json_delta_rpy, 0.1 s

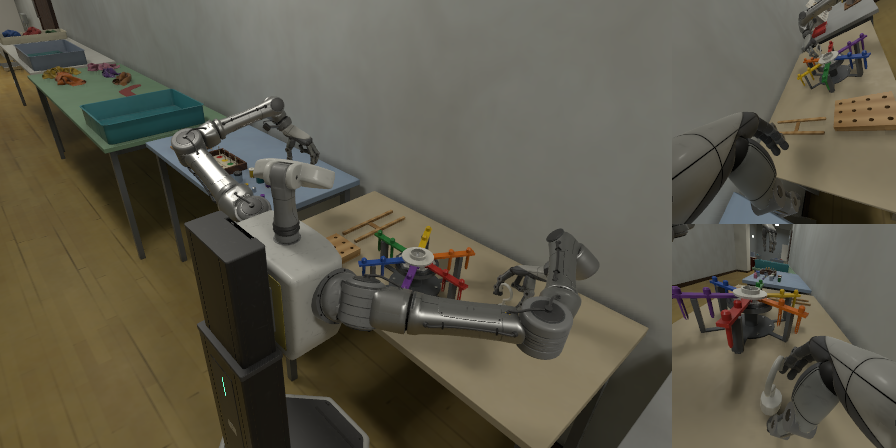R 599 -333 53, -40 13 -91, 30 95 0, 63, tips 12 11 134, 26 91 135, 7 90 136, -11 43 71. L 473 519 247, 0 0 -100, -64 77 0, 64, tips 12 -11 134, 25 -90 135, 7 -91 135, -11 -44 71. Base. Camera -451 -800 952, 54 66 -52, 77 -64 -1

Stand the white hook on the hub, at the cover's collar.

{"right": {"position": {"x": -0.4, "y": 0.1, "z": -0.5}}}
